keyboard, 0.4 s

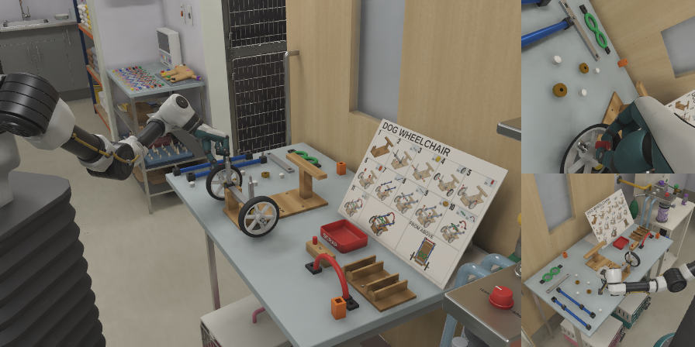R -155 619 1419, 17 92 -36, 90 0 43, 1, tips 16 35 124, 16 57 125, 7 45 63, -10 43 56, -22 42 51. Base. Camera 734, -2 42 91, 100 5 0

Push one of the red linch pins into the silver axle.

> a2 f4 s1 x1
